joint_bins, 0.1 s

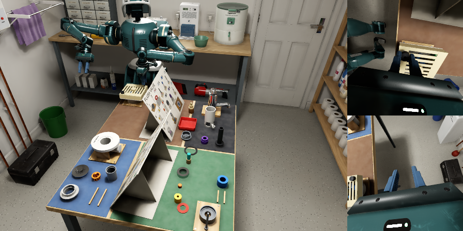R joints 126 62 -123 127 -116 60 69, 488 -242 205, 65 4 -76, 7 -100 0, 35. L joints 79 43 -75 116 -95 100 159, 398 152 127, 0 0 -100, 100 -5 0, 21. Torso joints 374. Base. Camera 1856 712 957, -79 -19 -58, -23 97 0

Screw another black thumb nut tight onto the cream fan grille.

128 128 128 128 128 128 128 82 127 128 128 127 129 127 127 2 128 128 128 128
